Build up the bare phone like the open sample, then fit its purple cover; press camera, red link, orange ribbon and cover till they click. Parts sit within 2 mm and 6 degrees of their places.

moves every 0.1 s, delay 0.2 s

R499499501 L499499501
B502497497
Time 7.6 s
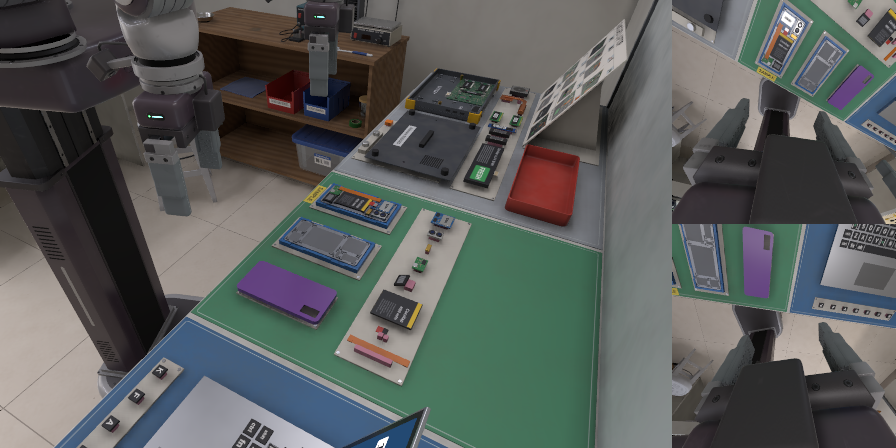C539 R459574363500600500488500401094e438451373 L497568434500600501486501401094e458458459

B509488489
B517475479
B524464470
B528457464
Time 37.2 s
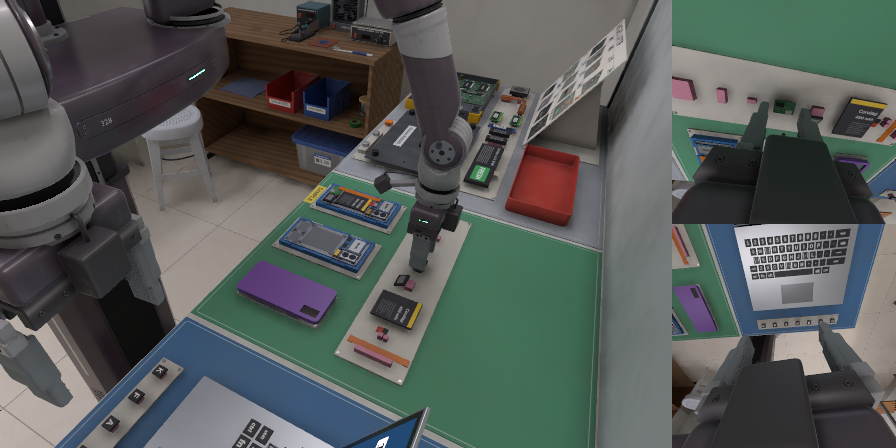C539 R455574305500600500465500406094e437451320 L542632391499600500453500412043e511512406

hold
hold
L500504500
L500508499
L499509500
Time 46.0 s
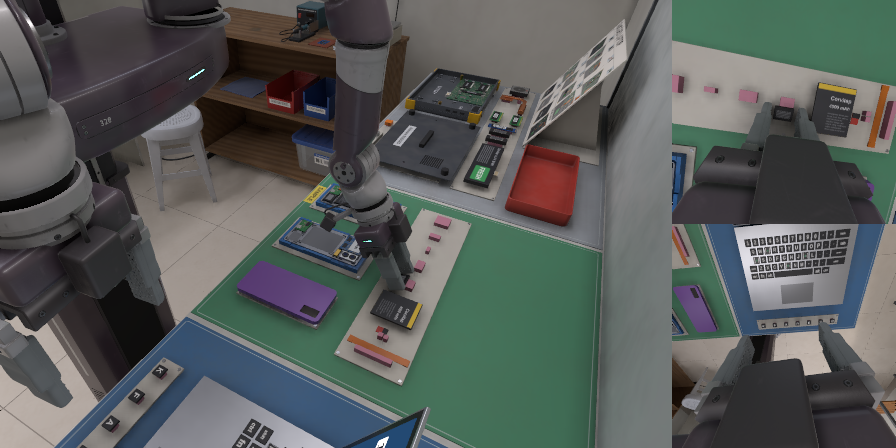C539 R455574305500600500465500406094e437451320 L533636381540589478453500412035e502515398

hold
L500500501500500500488
hold
hold
hold
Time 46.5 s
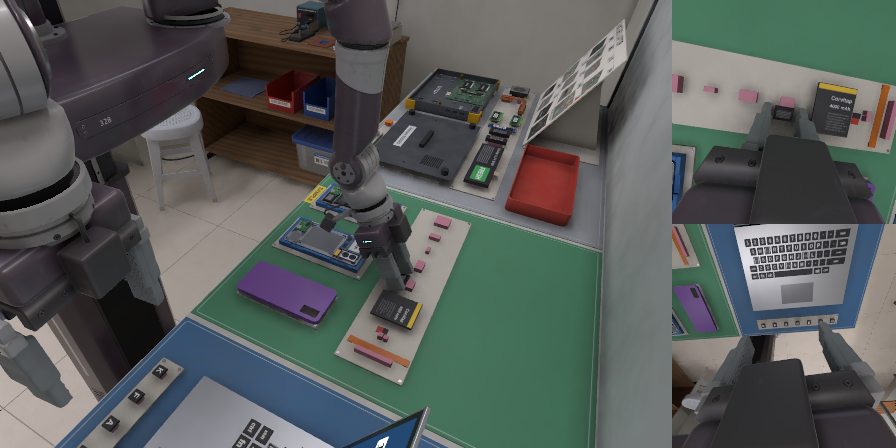C539 R455574305500600500465500406094e437451320 L533636381540589478453500412035e502515398

hold
hold
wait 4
L499495500
L499489501
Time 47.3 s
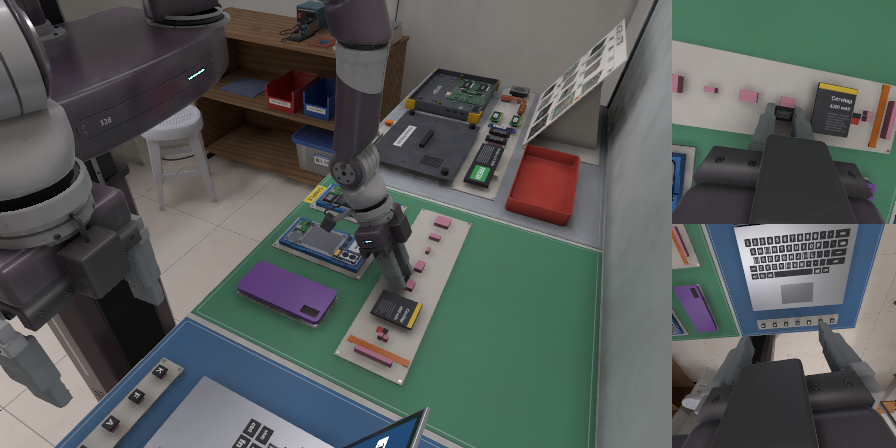C539 R455574305500600500465500406094e437451320 L533636381540589478453500412026e502515398

L498481502
L494475504499500500500
L479481511499500502500
L465491519501500505500
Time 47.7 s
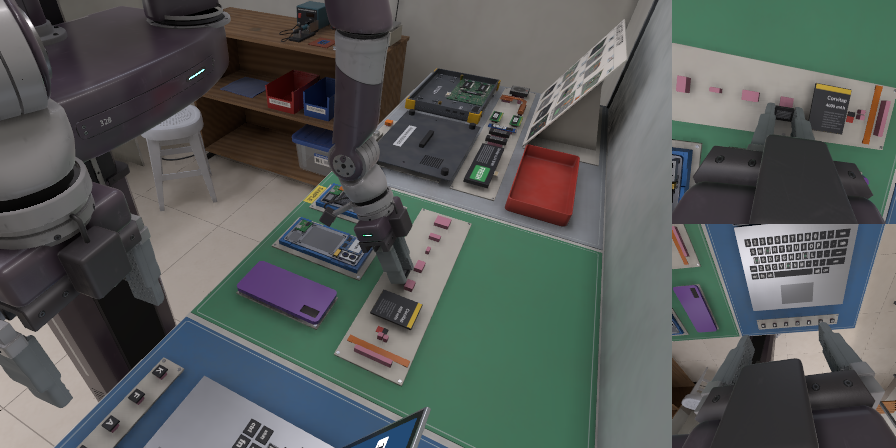C539 R455574305500600500465500406094e437451320 L532631381540589478453500412026e502510399

L459499523504501510500
L458502523507500514500
L458502523508500515500
L455502524508500515500
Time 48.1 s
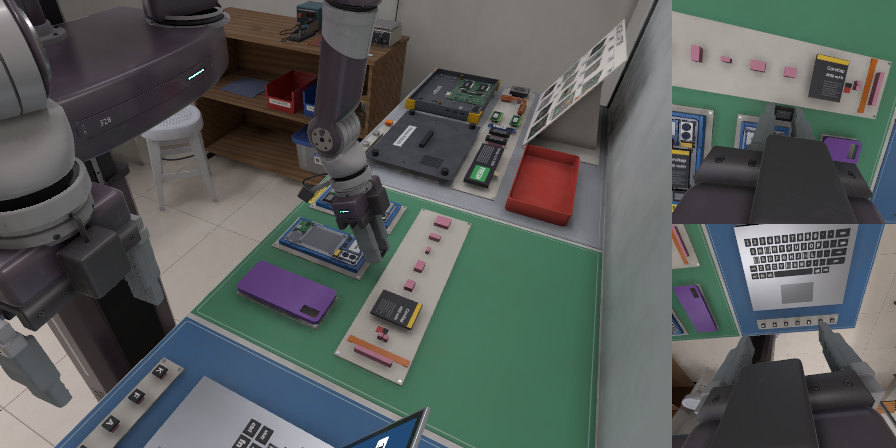C539 R455574305500600500465500406094e437451320 L520626388533592480453498412026e500503400

L453502525508500514500
L453502525507500512500
L456502524506500510500
L459504522505500508500
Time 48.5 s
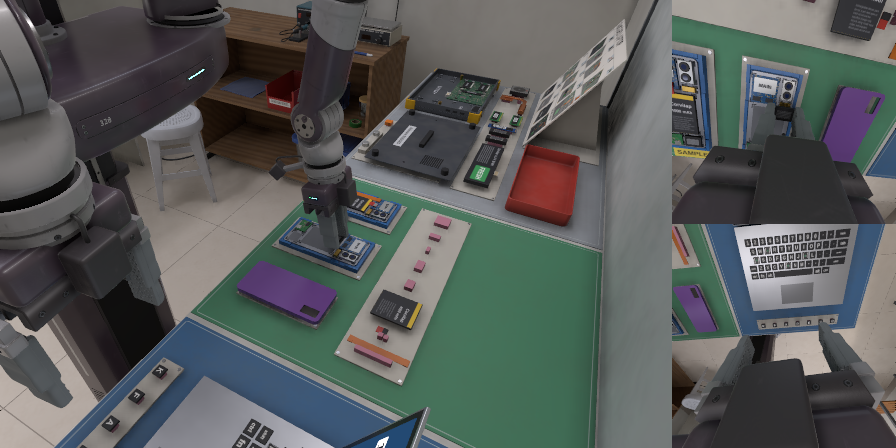C539 R455574305500600500465500406094e437451320 L501627398513599492453499412026e499500400

L471508516503500506500
L484511509502500503500
L493508504
hold
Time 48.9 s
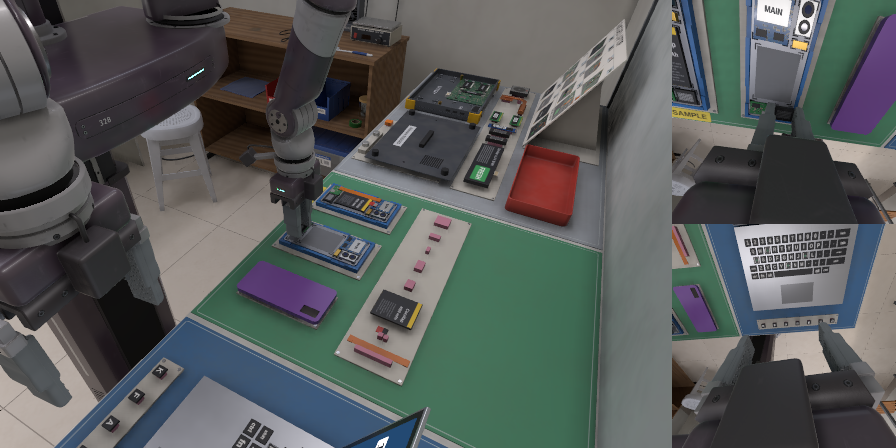C539 R455574305500600500465500406094e437451320 L485630407501600499453499411026e497504399

hold
hold
hold
hold
hold
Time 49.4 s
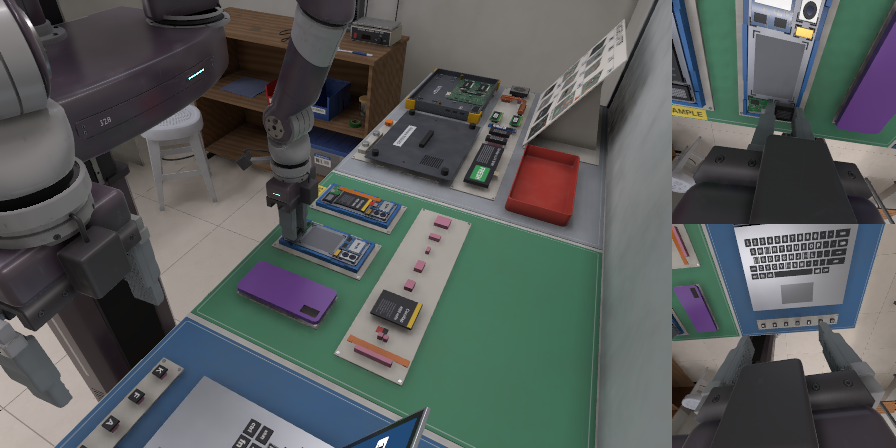C539 R455574305500600500465500406094e437451320 L483632408500600500454500411026e497506399

L499500501
L499502501499500500500
L500504501
L500505501
L500504500
hold
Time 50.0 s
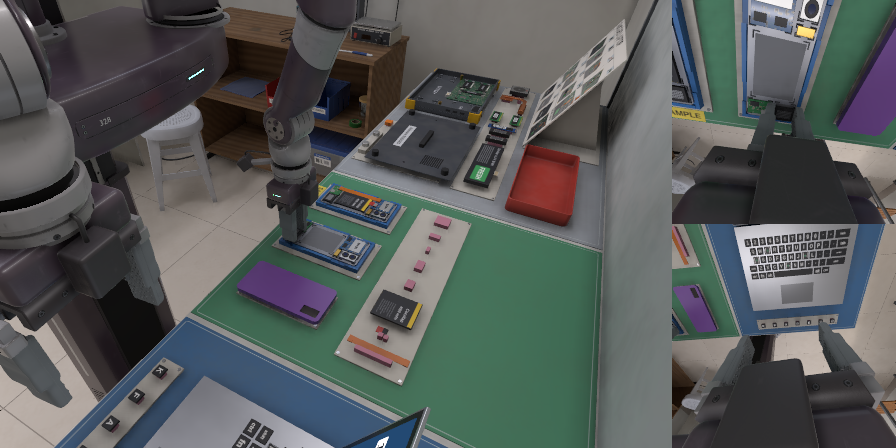C539 R455574305500600500465500406094e437451320 L483633408500600499454499411026e498507399

hold
hold
L499500501500500500504
hold
hold
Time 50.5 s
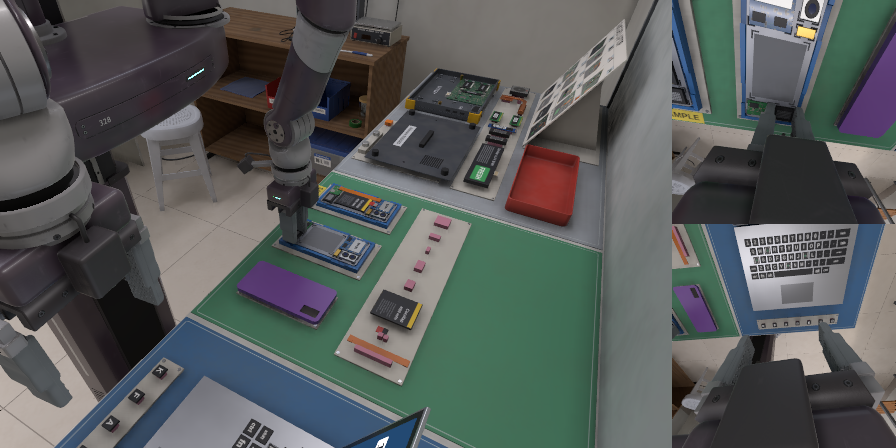C539 R455574305500600500465500406094e437451320 L483634408500600499454499411027e498508399

hold
L499499501
L499495501
L499492501
L500494501
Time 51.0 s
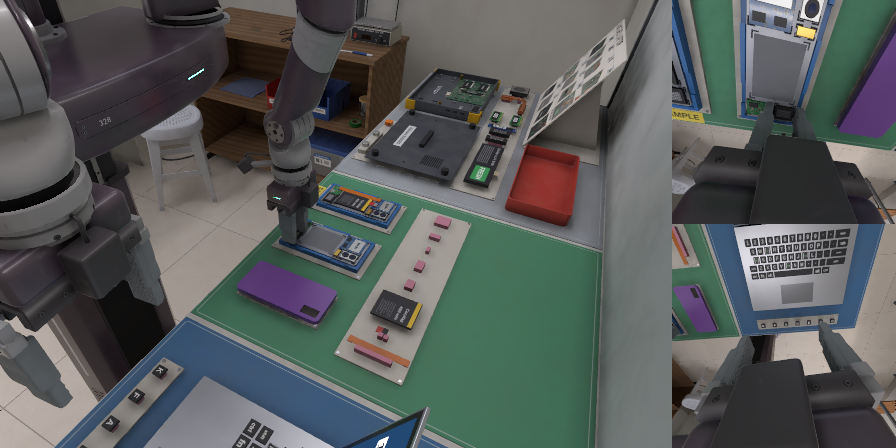C539 R455574305500600500465500406094e437451320 L483634408500600499454499411030e498508399

hold
hold
L504493496500500500538
L511487490
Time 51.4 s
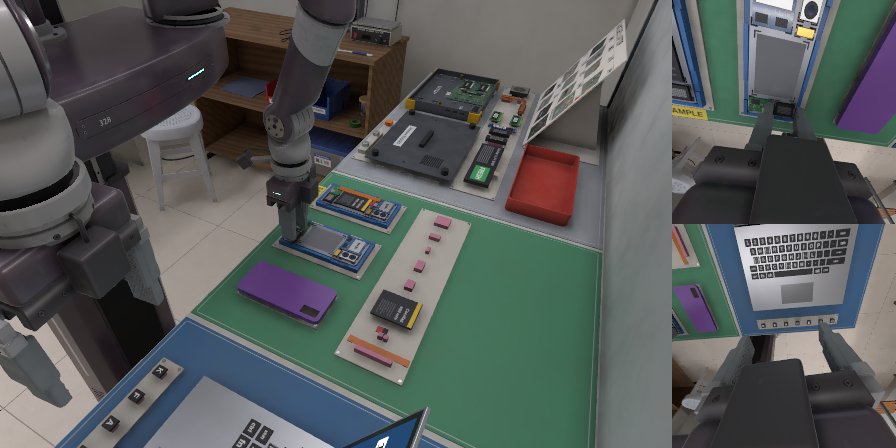C539 R455574305500600500465500406094e437451320 L483632408500600499454499411030e498506399

L521490479
L530496470
L535498465500500501500
L534499467
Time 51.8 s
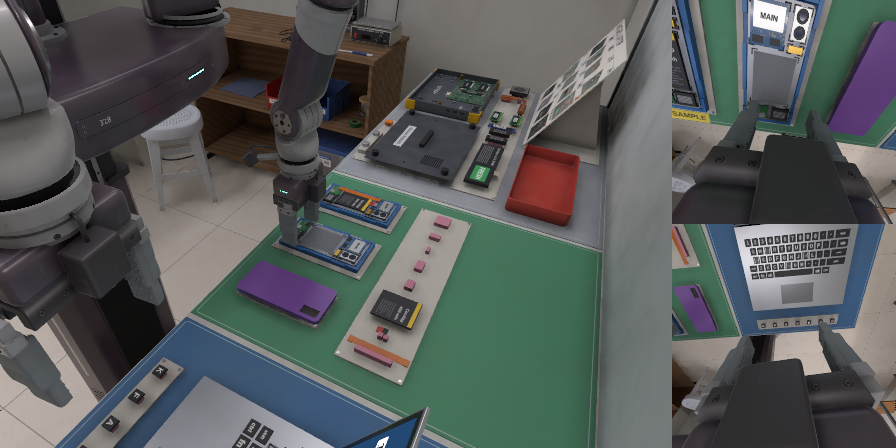C539 R455574305500600500465500406094e437451320 L488628403500600499454500411068e497501398

L526499476
L516499486
L511499490
Re499500500 L510499490e510500491
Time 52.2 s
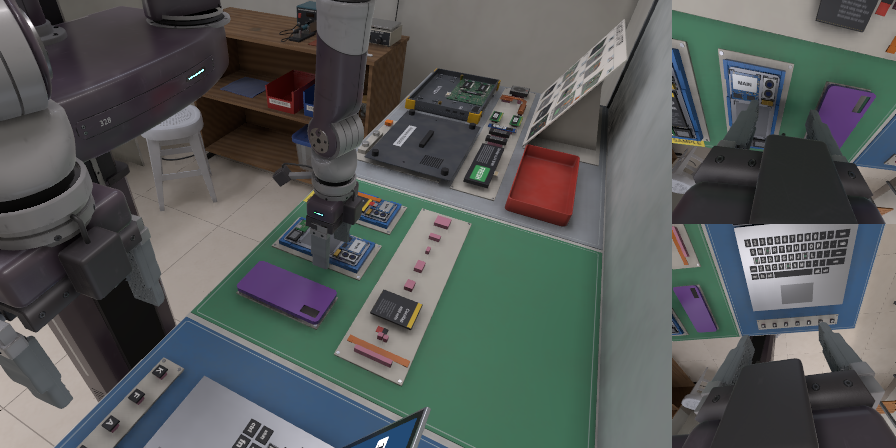C539 R455574305500600500465500406094e437451320 L502628390499600500454500411068e498500394

Re499501500 L510499490e512500490
L511499490
L510499491
hold
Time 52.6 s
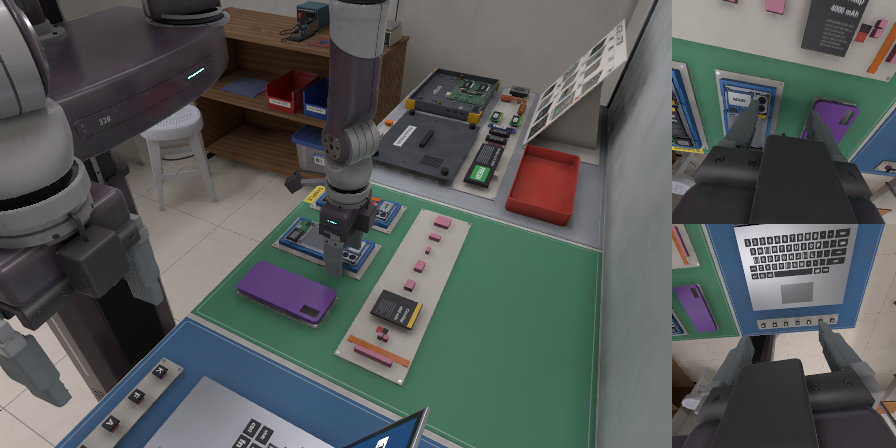C539 R455574305500600500465500406094e437451321 L507628385499600500454500411068e501500390

hold
hold
L500500501
hold
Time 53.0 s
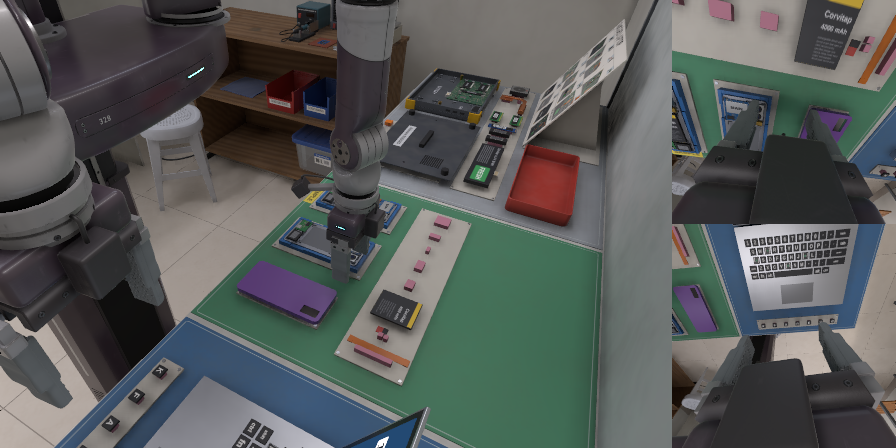C539 R455574305500600500465500406094e437451321 L510628382500600500454500411068e502500388

hold
L500499501500500500500
hold
hold
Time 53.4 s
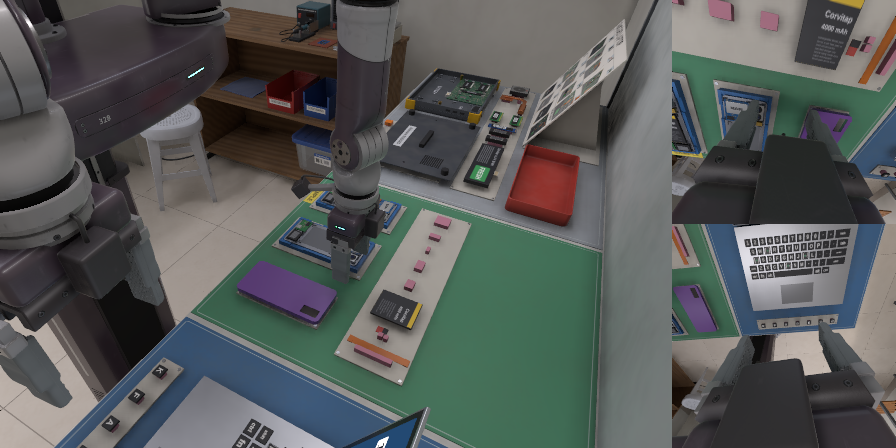C539 R455574305500600500465500406094e437451321 L510628382500600500454500411068e503501388

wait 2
L506499494
L514499487
L521500480500500500500
L526499474
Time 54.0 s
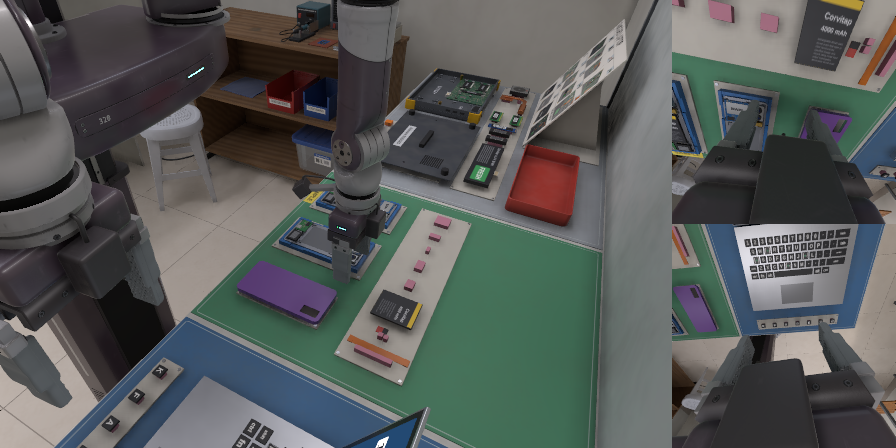C539 R455574305500600500465500406094e437451321 L512628380500600500454500411068e503501388

L529499472
L528500473
L520504480
L512506489
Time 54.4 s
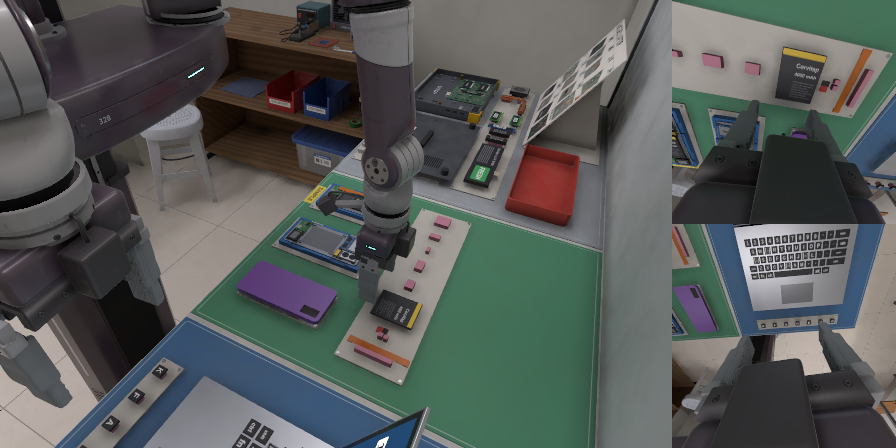C539 R455574305500600500465500406094e437451321 L522628371500600501454501411068e503505386

L505504496499500500500
L501501500
hold
hold
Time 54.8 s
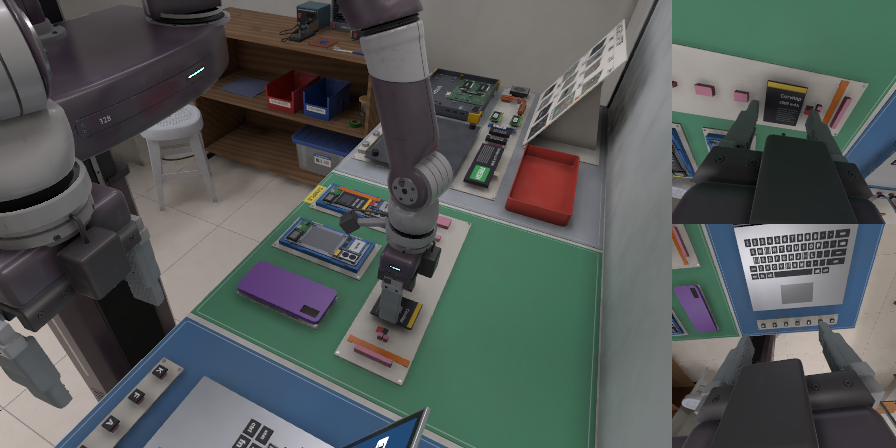C539 R455574305500600500465500406094e437451321 L528630364500600501454501411068e503511386

hold
hold
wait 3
L500504501
L501509501
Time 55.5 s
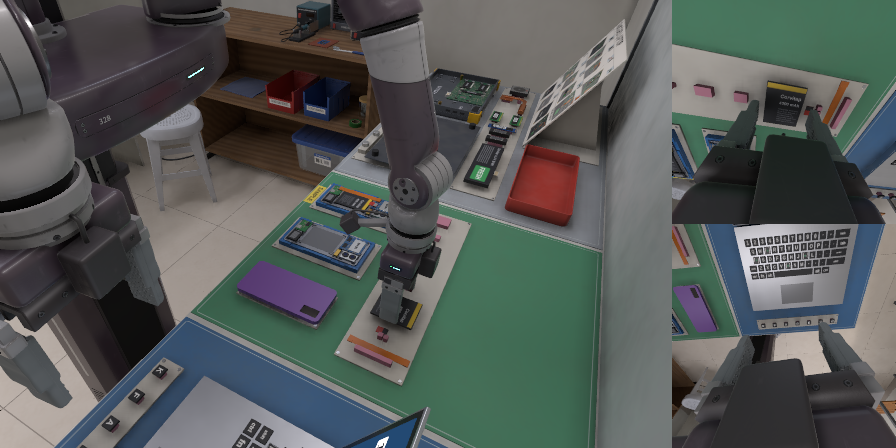C539 R455574305500600500465500406094e437451321 L528631364500600500454500411068e503511386

L501511501
L500509501500500499500
L500505501
hold
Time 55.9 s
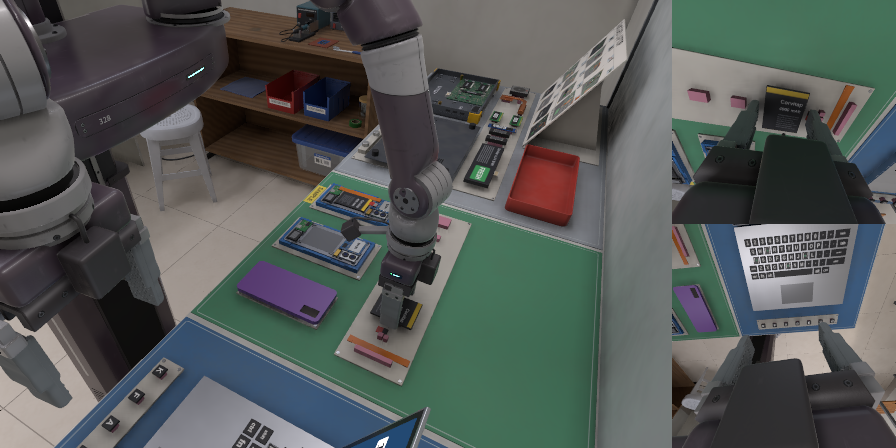C539 R455574305500600500465500406094e437451321 L529635364500600501454501411068e503515386

hold
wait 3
L499499502
hold
hold
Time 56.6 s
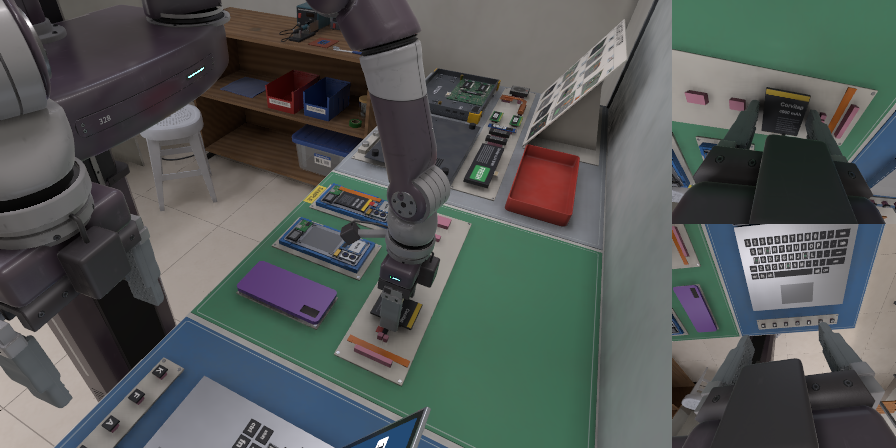C539 R455574305500600500465500406094e437451321 L529636365500600501454501411068e503516386

hold
L499499501500500500485
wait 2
L500499501
hold
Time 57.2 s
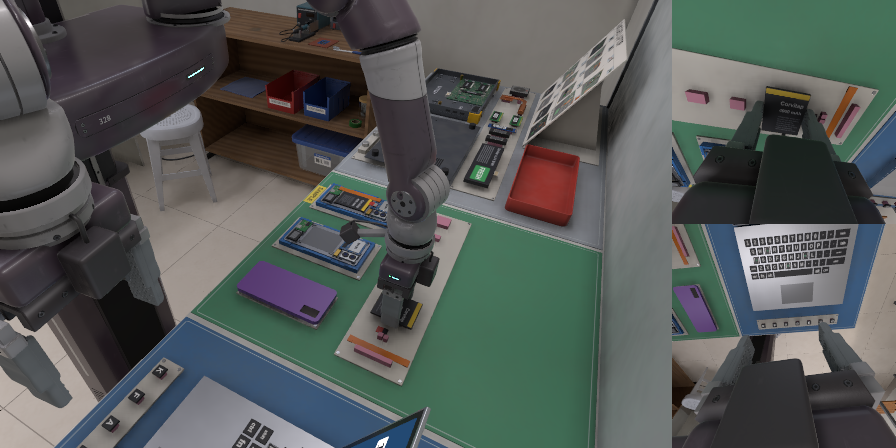C539 R455574305500600500465500406094e437451321 L529635365500600501454501411056e503515386

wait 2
L499495501
L498490503
L494484509
L488481516
